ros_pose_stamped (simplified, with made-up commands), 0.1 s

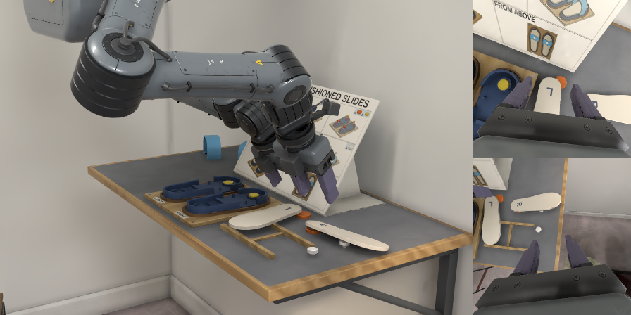R 278 -407 967, 48 12 -87, 26 -97 0, 52. L 423 -123 879, 52 10 -85, 18 -98 0, 76. Base. Camera -494 -1353 1361, 51 82 -26, 85 -53 1
right_pose: {position: {x: 0.2775, y: -0.4069, z: 0.9670}, orientation: {x: -0.958, y: -0.126, z: -0.257, w: 0.031}}
right_gripper: {position: 0.0516}
left_pose: {position: {x: 0.4229, y: -0.1227, z: 0.8794}, orientation: {x: -0.957, y: -0.087, z: -0.276, w: 0.025}}
left_gripper: {position: 0.0762}
base: {forward: 0.0000, left: 0.0000, turn_left: 0.000}

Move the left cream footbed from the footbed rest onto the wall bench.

right_pose: {position: {x: 0.2778, y: -0.4078, z: 0.9664}, orientation: {x: -0.958, y: -0.126, z: -0.256, w: 0.030}}
left_pose: {position: {x: 0.4224, y: -0.1233, z: 0.8777}, orientation: {x: -0.957, y: -0.087, z: -0.276, w: 0.024}}
base: {forward: 0.0000, left: 0.0001, turn_left: 0.000}
